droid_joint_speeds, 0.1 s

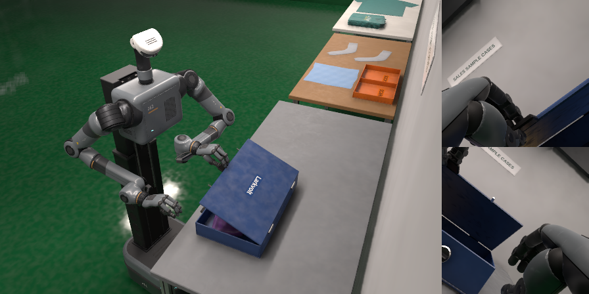R joints -52 19 -15 130 6 12 1, 383 -239 101, 77 14 -63, 62 10 78, 28, tips 17 25 123, 26 69 124, 6 69 124, -13 40 67. L joints 27 33 -81 122 -58 -101 90, 441 27 208, 76 14 -63, -62 -11 -78, 5, tips 16 -35 123, 24 -56 124, 6 -56 123, -14 -43 57. Torso joints 744. Base. Camera 1210 -1001 1237, -49 64 -59, 81 59 -2

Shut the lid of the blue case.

[0.01, 0.00, 0.00, -0.03, 0.00, 0.02, 0.00, 0.71, 0.000, 0.000, 0.000, 0.000, 0.000, 0.000, 0.000, 0.000, 0.000, 0.000, 0.000, 0.000, -0.14, -0.08, -0.23, -0.45, -0.32, 0.01, 0.38, 1.00, 0.000, 0.000, 0.000, 0.000, 0.000, 0.000, 0.000, 0.000, 0.000, 0.000, 0.000, 0.000, 0.009, 0.000, 0.000, 0.00]
